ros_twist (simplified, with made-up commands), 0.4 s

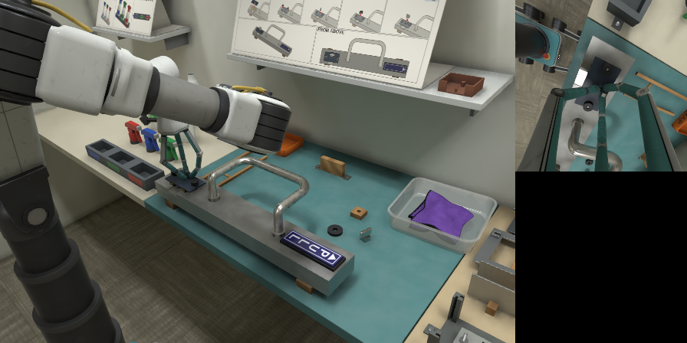R 415 52 91, 7 -2 -100, 99 -10 7, 10, tips 0 -10 200, 11 5 199, -9 8 199. Base. Camera -146 -763 672, 61 59 -52, 66 -75 -8

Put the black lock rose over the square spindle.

twist: {linear: {x: 0.000, y: 0.000, z: 0.000}, angular: {x: 0.00, y: 0.00, z: 0.00}}
gripper: {position: 0.020}
thumb: {thumb_x: 0.000, thumb_y: -0.012, thumb_z: 0.000}
index: {index_x: 0.009, index_y: 0.008, index_z: 0.000}
middle: {middle_x: -0.015, middle_y: 0.003, middle_z: 0.000}
cmd_vel: {linear: {x: 0.000, y: 0.000}, angular: {z: 0.000}}
